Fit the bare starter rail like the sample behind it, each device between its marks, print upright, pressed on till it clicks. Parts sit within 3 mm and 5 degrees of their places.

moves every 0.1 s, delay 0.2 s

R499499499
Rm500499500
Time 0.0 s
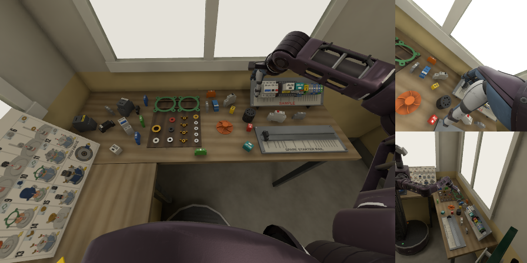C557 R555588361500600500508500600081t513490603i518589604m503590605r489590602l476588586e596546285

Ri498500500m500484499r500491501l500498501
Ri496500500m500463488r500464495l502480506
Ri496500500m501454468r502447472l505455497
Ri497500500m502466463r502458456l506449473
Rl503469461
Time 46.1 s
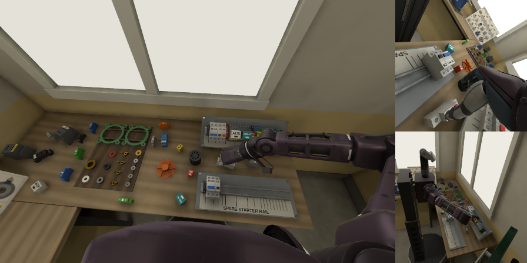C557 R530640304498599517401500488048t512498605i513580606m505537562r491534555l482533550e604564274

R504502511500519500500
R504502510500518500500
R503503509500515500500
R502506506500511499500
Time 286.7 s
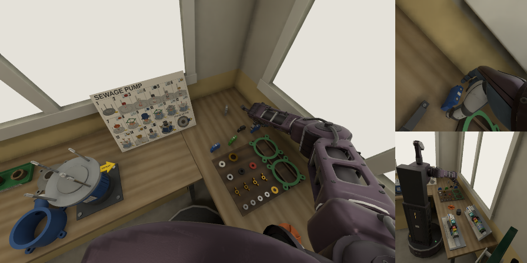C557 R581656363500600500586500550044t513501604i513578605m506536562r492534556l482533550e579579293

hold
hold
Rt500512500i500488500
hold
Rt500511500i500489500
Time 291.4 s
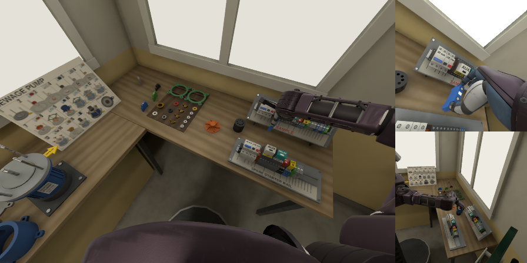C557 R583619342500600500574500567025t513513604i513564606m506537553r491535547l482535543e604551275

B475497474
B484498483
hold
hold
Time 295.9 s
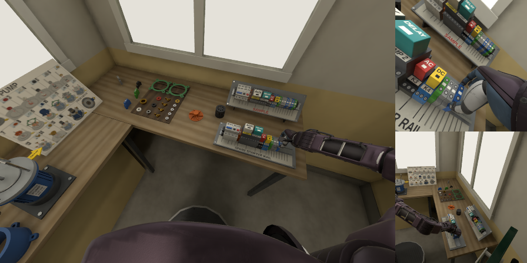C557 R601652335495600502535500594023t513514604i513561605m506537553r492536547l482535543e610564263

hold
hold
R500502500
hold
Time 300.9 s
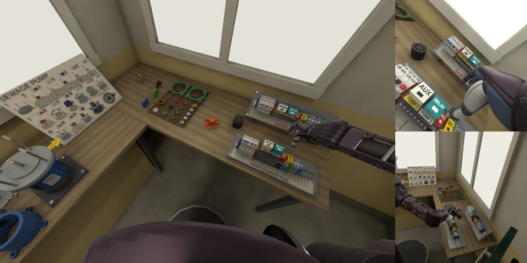C557 R595625324495600502534500594044t513500604i512577605m506536562r492534555l482533550e617554242

B543503572
B546504576
B547504578
B549503582
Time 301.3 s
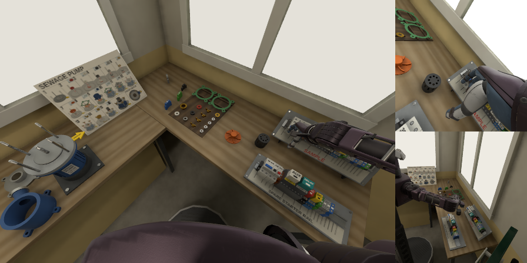C557 R594625324495600502534500594044t513500604i512577605m506536562r492534555l482533550e616554241

B550504585
B550504584
B550504584
B550504584
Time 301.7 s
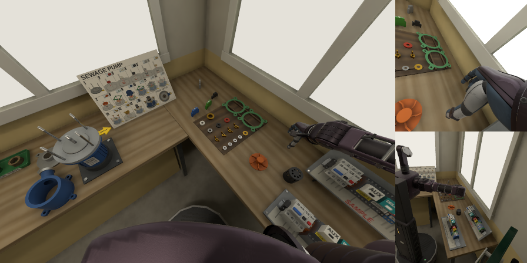C557 R594625324494600502534500594044t513500604i512577605m506536562r492534555l482533550e616554239

B549504584
B548504581
B546503577
B545503574
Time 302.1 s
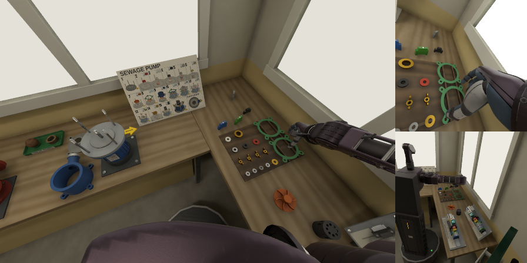C557 R594625324495600502534500594044t513500604i512577605m506536562r492534555l482533550e616553240

B542502570
B538502564
B534502558
B531502552
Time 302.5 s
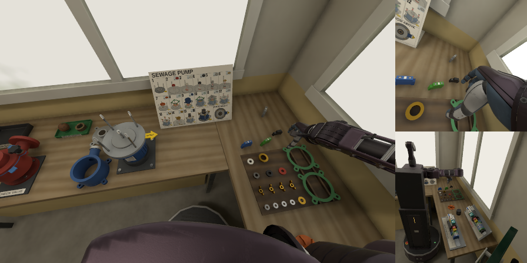C557 R594625324495600502534500594044t513500604i512577605m506536562r492534555l482533550e616553240

B527501545
B523501539
B519500531
B514500522
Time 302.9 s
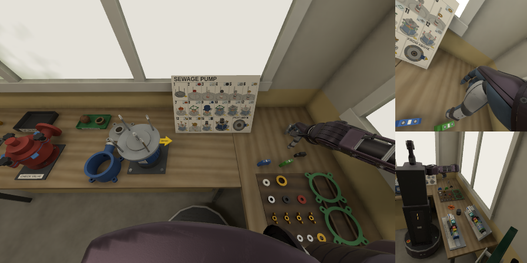C557 R595625324495600502534500594044t513500604i512577605m506536562r492534555l482533550e617554242

B509500515
hold
hold
hold
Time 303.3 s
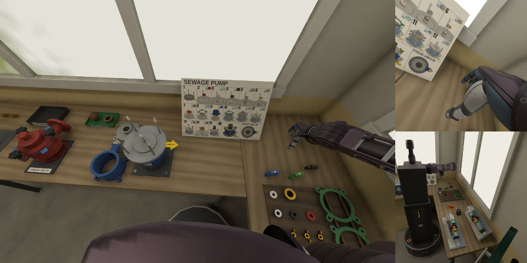C557 R595625324495600502534500594044t513500604i512577605m506536562r492534555l482533550e616553244

hold
hold
R506504505500501500500
R515509508500503499500
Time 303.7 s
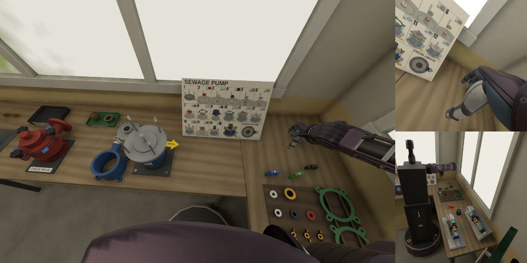C557 R595625324495600502534500594044t513500604i512577605m506536562r492534555l482533550e616554246

R524515513500505499500
R531518516499507499500
R536521520499509499500
R539523521499511498500
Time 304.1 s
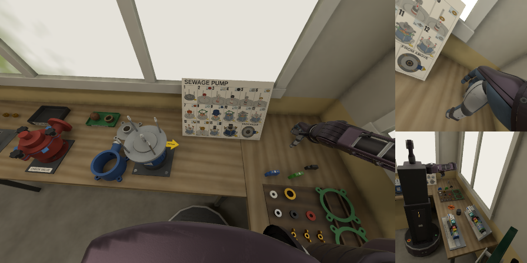C557 R602630328495600502539500592044t513500604i512577605m506536562r492534555l482533550e616554248

R539523522500511498500
R539523522500511497500
R539522521499511497500e484511534
R537521520499510498500
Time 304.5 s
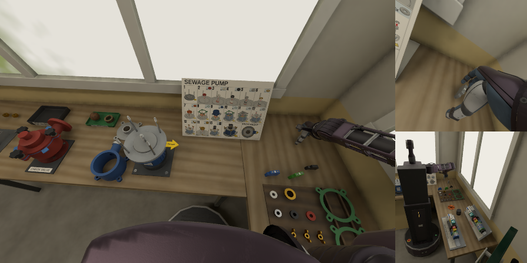C557 R618639336497600501552501586044t513500604i512577605m506536562r492534555l482533550e613557258

R532517517500508498500
R525515513500506499500
R515512508
R507511504500502499500
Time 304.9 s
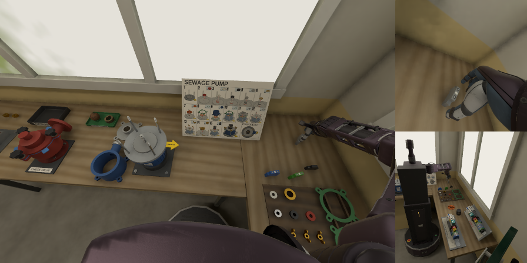C557 R632648344499600500562501579044t513500604i512577605m506536562r492534555l482533550e606563270

R502507501
R499503500
R499500500e500505498
R499500499
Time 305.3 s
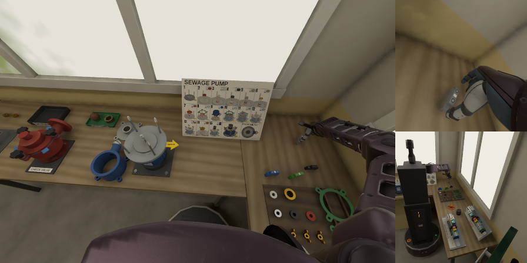C557 R635652345500600499564501577044t513500604i512577605m506536562r492534555l482533550e602569276

hold
hold
hold
hold
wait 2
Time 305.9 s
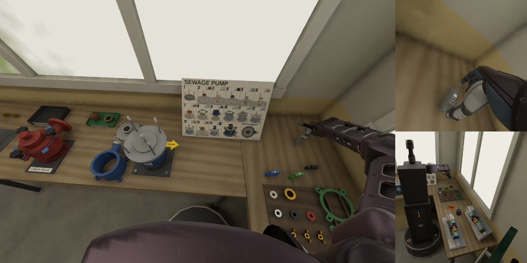C557 R635652346500600499564500577044t513500604i512577605m506536562r492534555l482533550e602570275

R498498498
hold
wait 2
R499505499
R499511499
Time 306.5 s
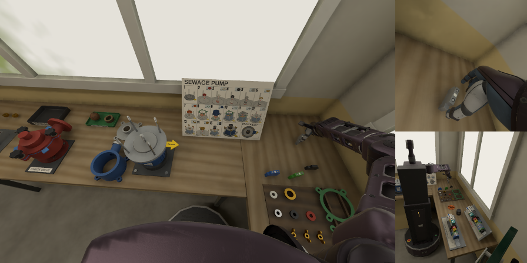C557 R635652345500600500564500577044t513500604i512577605m506536562r492534555l482533550e602569275

R498513499501500500500
R498510499
hold
hold
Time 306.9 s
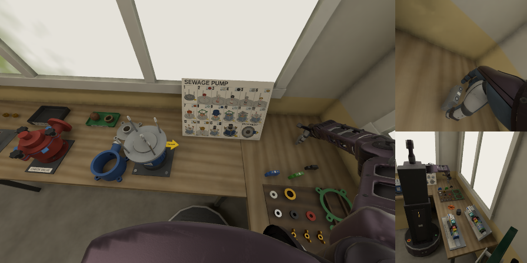C557 R635656345500600500564500577044t513500604i512577605m506536562r492534555l482533550e600572276

hold
Rt500506500i500494500
Rt500512500i500488500
Rt500511500i500488500
Rt500510500i500488500
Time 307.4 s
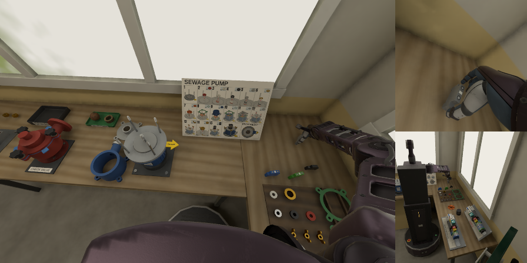C557 R635657345500600500564500577039t513503605i512574605m506536562r492534555l482533550e600573276

Rt500508500i500489500
Rt500502500i500499500
Rt500503500i501494499m500500499
Rt501506499i502491498m500500498r500500498l501500498
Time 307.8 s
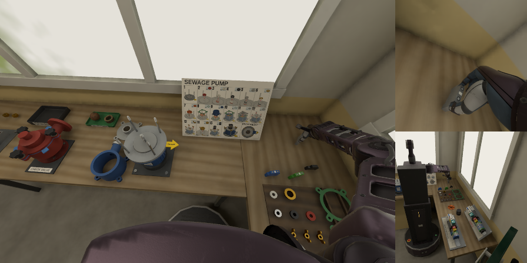C557 R635656345500600500564500577026t512512605i512564606m506536562r492534555l482533550e600573276

R499498499i502492498m500500497
R498489498t501509499i501491499m500500497r500500497
R497477498t501510499i501491499m500500497l500500498
R492464494500499500500t501512498i501489498m500500497r500500498
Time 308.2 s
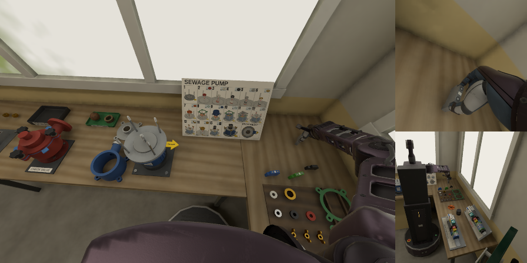C557 R635656345500600500564500577024t513512605i513561605m506536560r492534554l482533548e600573276

R484458489500498500500t501513498i501487497r500500498l500500498
R474458482500496500500t501515498i501486497m500500498r500500498
R466463476500494500500t501516497i502485496m500500498r500500498l501501498
R460469473499493500500
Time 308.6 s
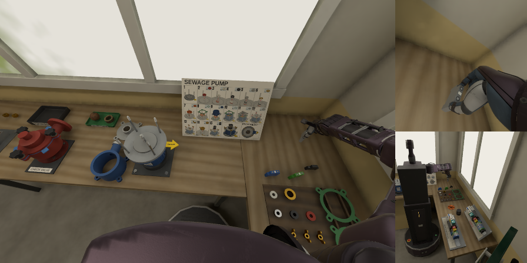C557 R631643343500600500562499578023t513513605i513561605m506536557r492534551l482533546e607564269

R457472471499493500500e513486467
R455474470499493501500i502484496m500501498r500501498l500501499e510489469
R455475470500492501500e508492470
R458477471500493501500
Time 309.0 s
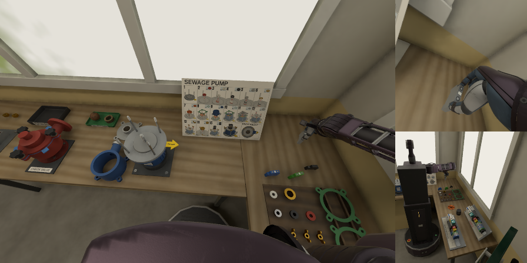C557 R616630332501600500555499583023t513513604i513560605m506536555r492534550l483534544e614556255

R462479474499494500500
R469483480499496500500m500501499r499501499l499501499
R476488485499497500500
R486493491
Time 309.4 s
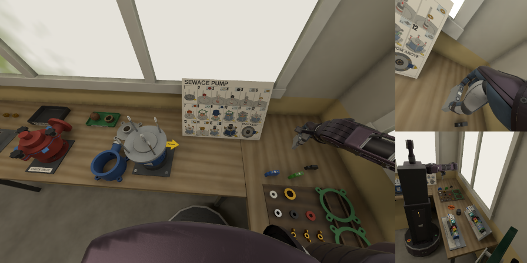C557 R601621322501600501548499588023t513513604i513560605m506537553r492534548l482535544e617553244

hold
hold
hold
hold
R498500500
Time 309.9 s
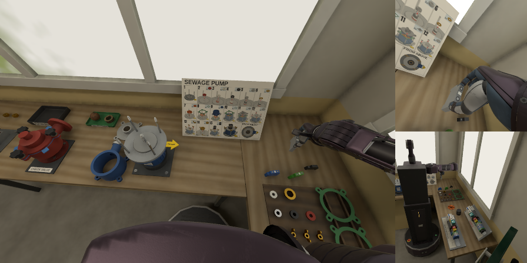C557 R596619318501600500546500589024t513513604i513560605m506538552r491535547l481536543e617553241

R498500501
hold
hold
R499500500
hold
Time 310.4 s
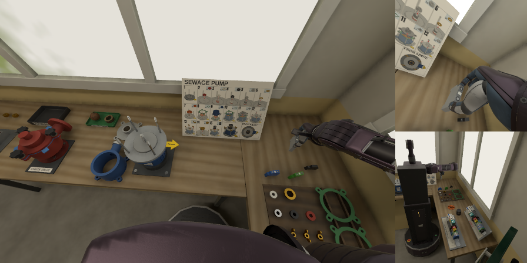C557 R596619319501600500546500589024t513513604i513560605m506538552r491535547l481536543e617553242

hold
B499500498
B495500493
B490499485
B484499476
B479499468
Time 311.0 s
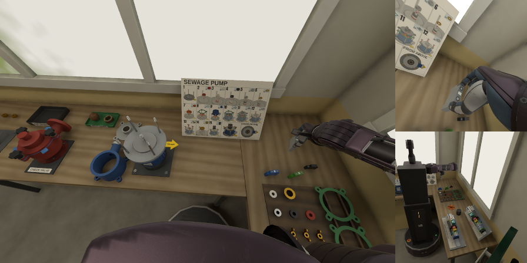C557 R596619319500600500546500589024t513513604i513560605m506538552r491535547l481536543e617553241

B473499461
B469499454
B465499447
B461499441
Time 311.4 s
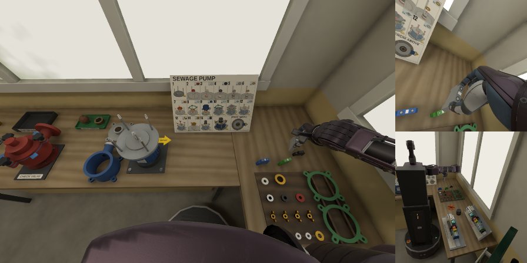C557 R596619318500600500546500589024t513513604i513560605m506538552r491535547l481536543e617553241

B457499435
B453499429
B450499426
Rt502516497i501484496r500501499 B448499423
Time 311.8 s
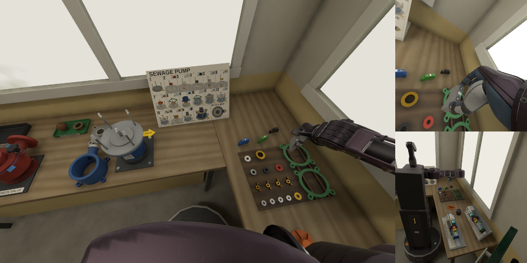C557 R596619319500600500546500589024t513513604i513560605m506538552r491535547l481536543e617553241

B446500419
B445500418
B444500416
B443500414
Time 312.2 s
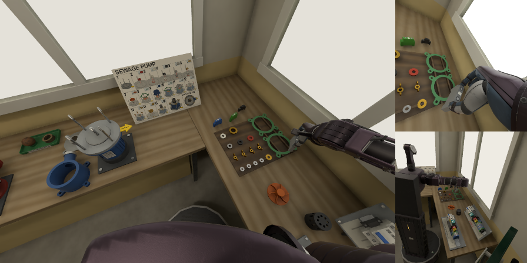C557 R596619319500600500546500589024t513513604i513560605m506538552r491536547l481536543e616553242

B444500415
B444500417
B446500419
B448500422
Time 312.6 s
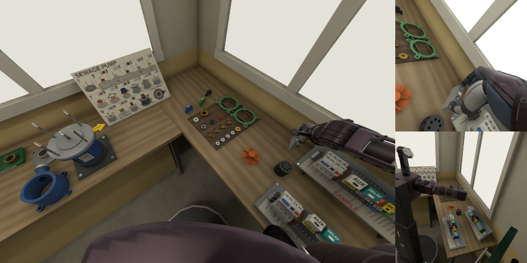C557 R596619319500600500546500589024t514513604i512560605m506538552r491536547l481536543e616553242

B450500424
B453499429
B456499434
Rt500516497 B460499440
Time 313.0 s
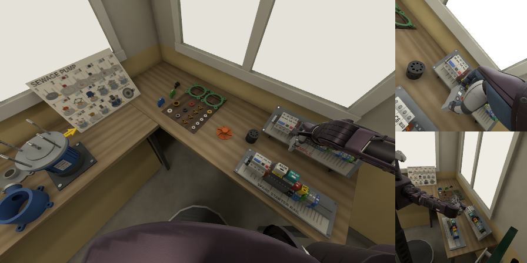C557 R596619319500600500546500589024t514513604i512560605m506538552r491536547l481536543e616553242

B464499446
B468499452
B473499460
B478499467
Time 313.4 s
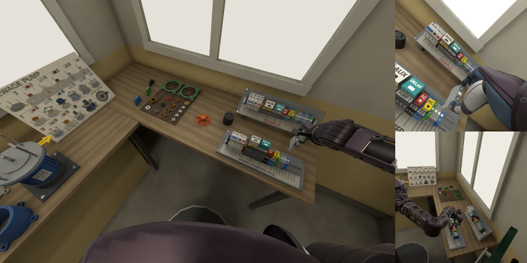C557 R596619319500600500546500589024t513513604i512560605m506538552r491536547l481536543e617553242

B484499475
B489499483
B494499492
hold
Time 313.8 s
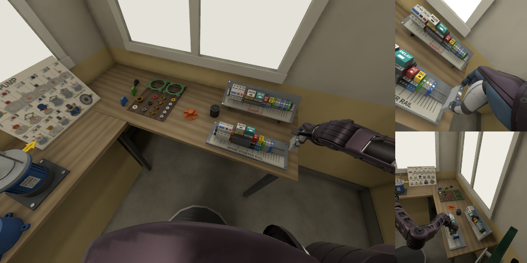C557 R596619319500600500546499589024t513513604i512560605m506538552r491536547l481536543e617553243

hold
hold
Rt499516497
hold
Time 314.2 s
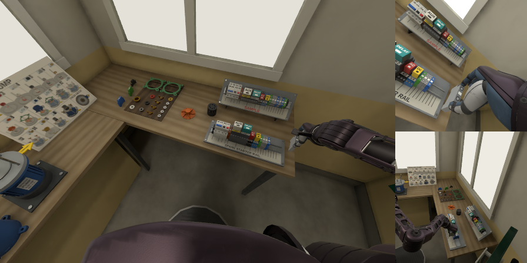C557 R596619319500600500546500589024t513513604i512560605m506538552r491536547l481536543e617553242

hold
hold
R498508505500499500500
R498517511500498500500
